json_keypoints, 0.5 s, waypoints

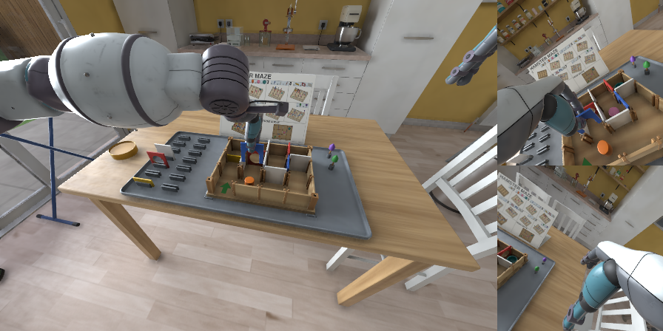R 693 -350 368, 0 0 -100, 100 0 0, 119, tips 21 -14 152, 30 130 154, 6 130 155. L 683 97 172, 7 -1 -100, -100 0 -7, 0, tips 22 -49 152, 29 -70 154, 6 -69 154. Base. Head 12 42. Camera 262 18 476, 73 15 -67, 21 -98 0
{"right": {"points": [692.6, -350.0, 487.7, 623.2, -350.0, 367.6, 762.2, -350.0, 367.8], "thumb": [21.3, -13.6, 151.9], "index": [29.9, 129.6, 153.6], "middle": [5.7, 130.3, 154.5]}, "left": {"points": [674.4, 97.4, 291.9, 672.8, 96.5, 171.5, 692.7, 96.5, 172.9], "thumb": [21.6, -49.3, 152.2], "index": [29.3, -69.5, 153.7], "middle": [5.8, -69.3, 154.2]}, "base": [0.0, 0.0, 0.000], "head": [0.209, 0.734]}

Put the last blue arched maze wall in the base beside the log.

{"right": {"points": [692.9, -350.3, 487.3, 623.5, -350.3, 367.2, 762.5, -350.3, 367.4]}, "left": {"points": [674.5, 96.4, 277.1, 672.4, 97.5, 156.7, 692.4, 97.0, 158.0], "thumb": [23.6, -63.5, 147.0], "index": [29.1, -59.8, 150.2], "middle": [6.6, -64.0, 151.2]}, "base": [0.1, 0.0, 0.000]}
